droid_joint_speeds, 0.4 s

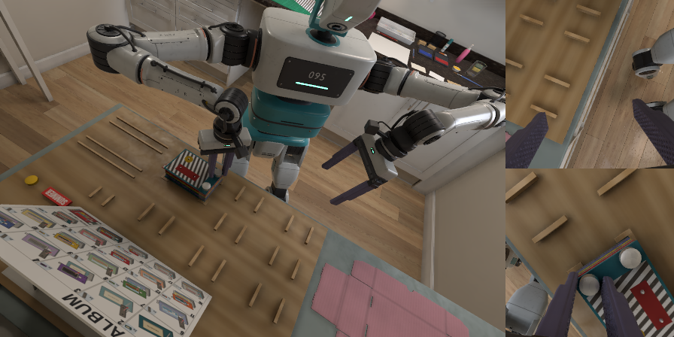R joints 95 64 -93 134 92 -89 -126, 324 -235 72, 0 0 -100, 28 -96 0, 31. L joints 114 45 -102 118 -65 68 -21, 382 82 163, 0 -34 -94, -100 0 1, 109. Torso joints 359. Camera 754 -281 684, -59 20 -78, 3 97 23

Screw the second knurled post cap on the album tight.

[0.00, 0.00, -0.01, 0.00, -0.01, 0.01, -1.61, 1.00, 0.00, 0.00, 0.00, 0.00, -0.01, -0.01, 0.00, 0.15, 0.003]
